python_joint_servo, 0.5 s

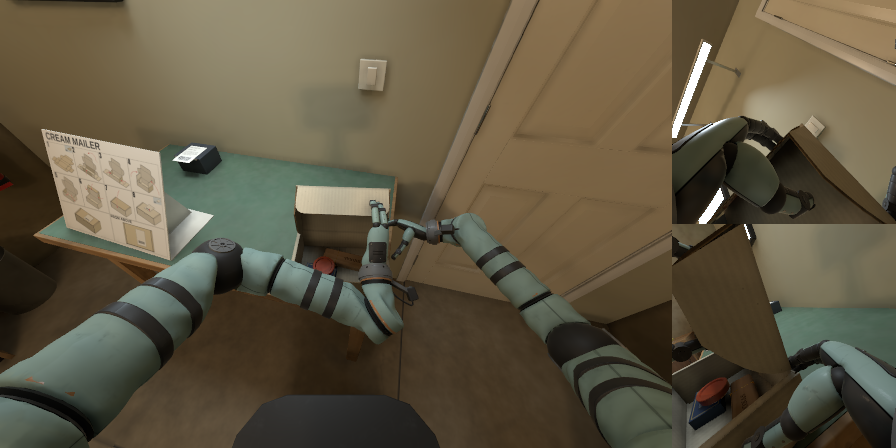R joints 37 39 -26 76 133 -70 15, 517 -130 68, -42 80 -43, 89 46 0, 81, tips 13 -11 103, 18 81 106, 3 90 105. L joints 76 10 -93 96 17 -140 154, 493 -90 173, 93 0 -37, -37 0 -93, 65, tips 13 -8 105, 17 -85 102, 3 -86 103. Torso joints 232. Base. Head 0 40. Camera 147 -2 555, 67 0 -74, 0 -100 0
right.servo_j([0.651, 0.686, -0.446, 1.321, 2.321, -1.221, 0.265])
right.gripper.move(0.081)
right.move_thumb(0.013, -0.011, 0.103)
right.move_index(0.018, 0.081, 0.106)
right.move_middle(0.003, 0.090, 0.105)
left.servo_j([1.332, 0.179, -1.620, 1.681, 0.289, -2.441, 2.687])
left.gripper.move(0.065)
left.move_thumb(0.013, -0.008, 0.105)
left.move_index(0.017, -0.085, 0.102)
left.move_middle(0.003, -0.086, 0.103)
torso.move(0.232)
base.move(0.000, 0.000, 0.000)
head.move(0.000, 0.699)

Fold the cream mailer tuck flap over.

right.servo_j([0.650, 0.686, -0.445, 1.321, 2.323, -1.224, 0.264])
right.gripper.move(0.080)
right.move_index(0.018, 0.075, 0.107)
right.move_middle(0.003, 0.089, 0.105)
left.servo_j([1.348, 0.217, -1.452, 1.847, 0.502, -2.449, 2.545])
left.gripper.move(0.039)
left.move_index(0.018, -0.060, 0.105)
left.move_middle(0.003, -0.059, 0.104)
